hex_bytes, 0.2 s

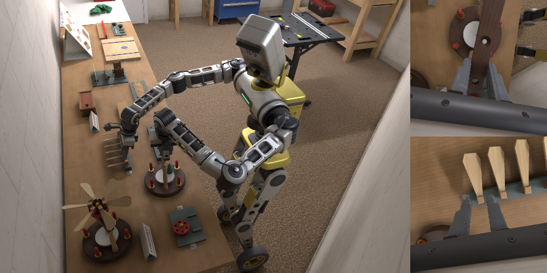R -312 1004 985, -22 97 -8, -33 0 94, 26. L -109 858 860, -3 97 24, 99 0 16, 25. Base. Camera 1101, 3 67 74, 100 -5 0

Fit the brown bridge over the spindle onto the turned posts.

800800800800800800C4785E7D284C800800800FFF800800800
